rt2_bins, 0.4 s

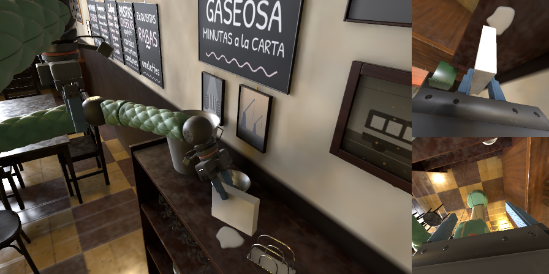R 509 -192 546, 0 0 -100, 0 -100 0, 110. L 862 -278 245, 20 -51 -84, 93 36 0, 32. Camera 465 -789 780, 47 75 -47, 85 -53 0

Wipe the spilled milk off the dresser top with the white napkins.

0 127 127 128 128 128 128 0 111 143 73 128 128 128 204
